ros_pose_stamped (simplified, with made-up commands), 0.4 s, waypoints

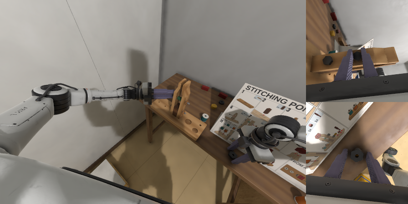R 399 -312 19, 0 0 -100, -99 -10 0, 51. L 592 26 164, 27 -96 -1, 0 -1 100, 22. Base. Head 15 47. Camera 147 21 560, 66 18 -73, 26 -97 0
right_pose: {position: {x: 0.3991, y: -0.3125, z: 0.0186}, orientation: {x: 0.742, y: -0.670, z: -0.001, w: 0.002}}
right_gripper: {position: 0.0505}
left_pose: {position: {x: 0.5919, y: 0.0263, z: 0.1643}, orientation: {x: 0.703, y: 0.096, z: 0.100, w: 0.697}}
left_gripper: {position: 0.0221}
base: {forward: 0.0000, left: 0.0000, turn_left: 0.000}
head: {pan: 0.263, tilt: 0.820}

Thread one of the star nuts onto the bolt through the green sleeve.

right_pose: {position: {x: 0.3992, y: -0.3124, z: 0.0195}, orientation: {x: 0.742, y: -0.670, z: -0.001, w: 0.001}}
right_gripper: {position: 0.0249}
left_pose: {position: {x: 0.5921, y: 0.0261, z: 0.1643}, orientation: {x: 0.703, y: 0.096, z: 0.100, w: 0.697}}
left_gripper: {position: 0.0001}
base: {forward: 0.0000, left: -0.0001, turn_left: 0.000}
head: {pan: 0.262, tilt: 0.820}
